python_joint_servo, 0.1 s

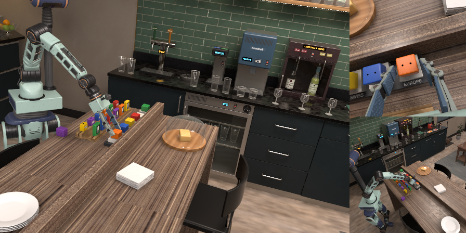R joints 6 36 33 100 -22 16 -3, 635 263 83, 46 36 -81, 62 -78 1, 61. Torso joints 451. Base. Camera 2030 -442 842, -73 57 -39, 57 81 12
arm.servo_j([0.100, 0.621, 0.575, 1.738, -0.382, 0.284, -0.052])
arm.gripper.move(0.061)
torso.move(0.451)
base.move(0.000, 0.000, 0.000)

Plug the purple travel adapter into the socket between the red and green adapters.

arm.servo_j([0.109, 0.612, 0.584, 1.740, -0.377, 0.293, -0.056])
